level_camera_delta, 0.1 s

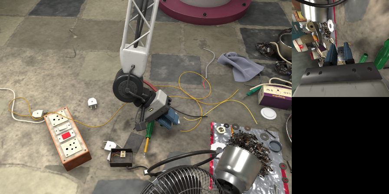R 79 659 460, 72 63 -30, -67 75 -4, 21. Camera 746, 0 76 65, 100 1 0

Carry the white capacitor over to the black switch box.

R496498496514523486495
